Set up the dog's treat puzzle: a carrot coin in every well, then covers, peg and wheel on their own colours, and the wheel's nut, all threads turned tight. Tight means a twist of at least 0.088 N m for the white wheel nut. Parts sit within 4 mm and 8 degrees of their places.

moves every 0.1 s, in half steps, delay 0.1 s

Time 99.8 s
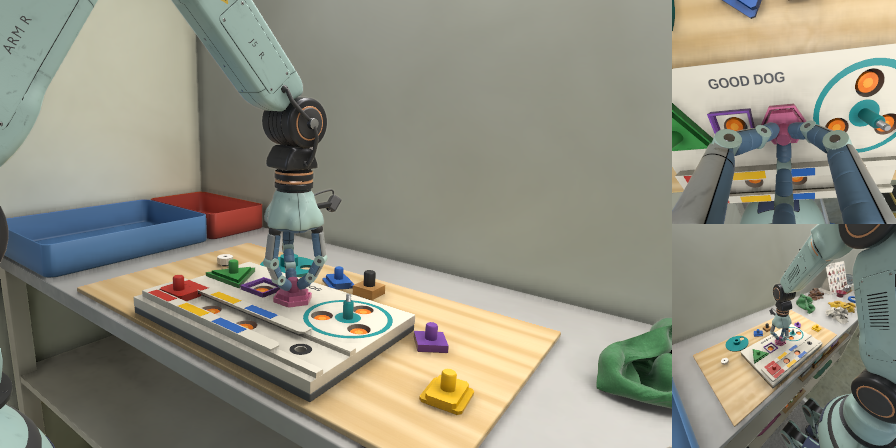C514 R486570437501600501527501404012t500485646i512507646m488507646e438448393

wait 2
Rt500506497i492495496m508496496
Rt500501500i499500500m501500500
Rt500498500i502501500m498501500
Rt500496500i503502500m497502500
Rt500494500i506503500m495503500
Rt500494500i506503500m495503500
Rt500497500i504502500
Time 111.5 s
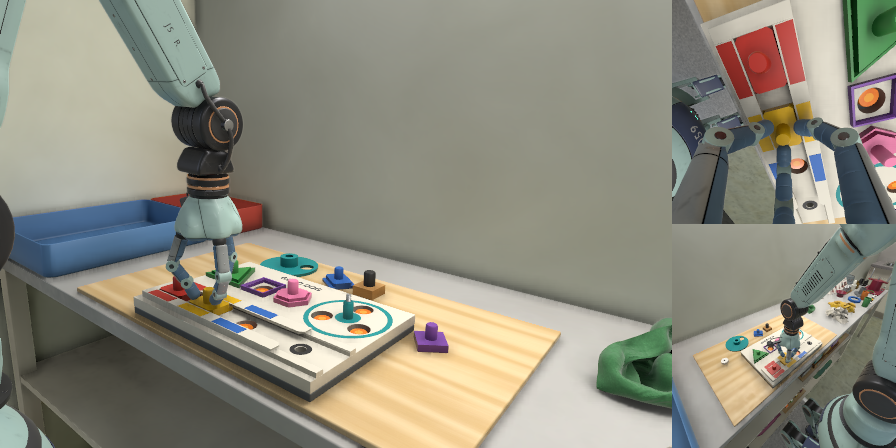C514 R455571425498600502599501510027t500478646i519511646m481511646e422440380

Rm500500501
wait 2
R500484500t500497501i503502501m497502500
R506468504
R524464524i502502500
R545470545498502500500t500499500i501501500
R563484565498504500500
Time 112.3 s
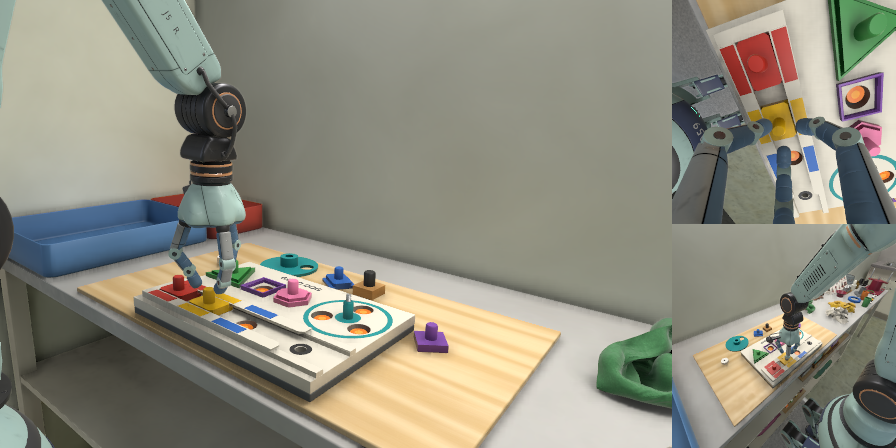C514 R458565427499600502599501510033t500476647i521512647m478512647e421440378

R573498574
R575504576500502500500
R575506576500502498500
R577506576500502498500
R577506576500504498500
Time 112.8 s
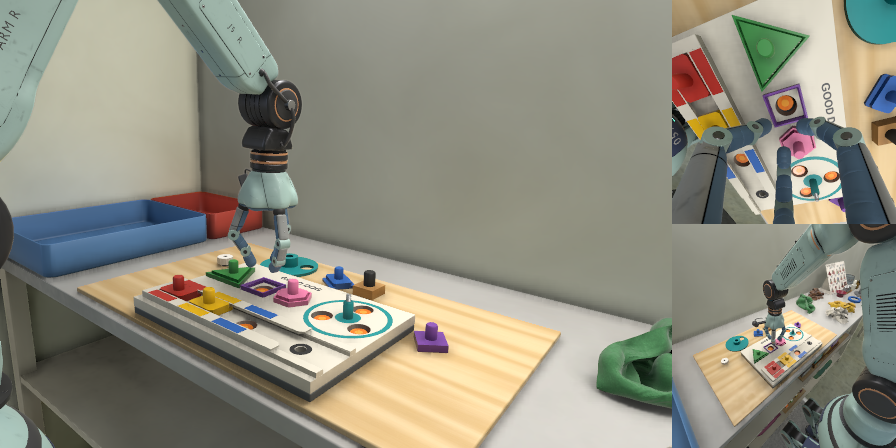C514 R477564446499600500600501507034t500475647i521513647m478513647e433447393

R577506576
R575508574502502498500
R571510569502502498500
R564512563500502498500
R548518552500502498500
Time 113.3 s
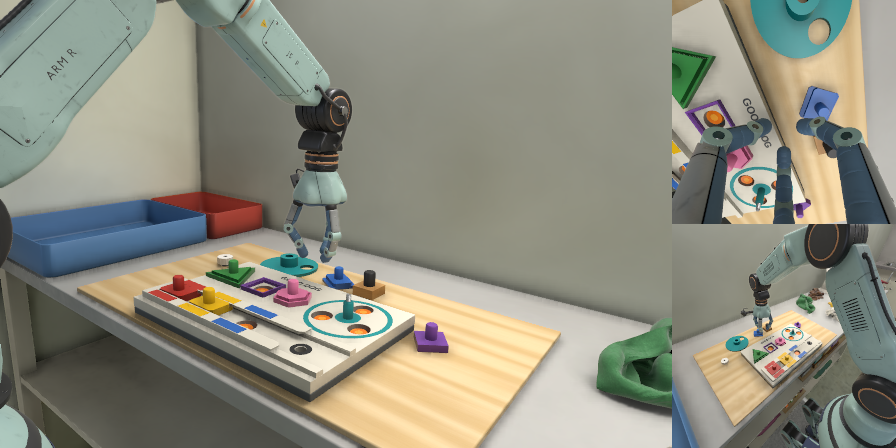C514 R497566465499600500600501505034t500475647i521513647m478513647e447461408

R537522539
R522522522502502498500
R509520509
R502512502
hold
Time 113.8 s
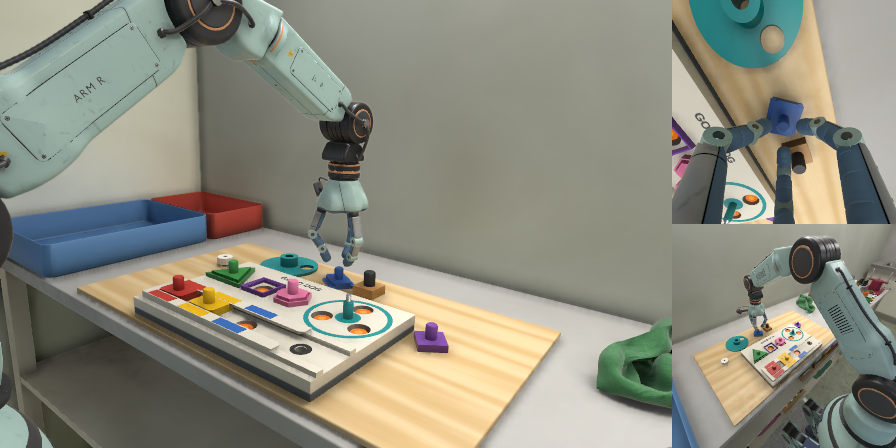C514 R506572474500600500600500503034t500475647i521513647m478513647e453471415

hold
hold
R498514498
R500528498t500505500i495497500m505497500
R500530498
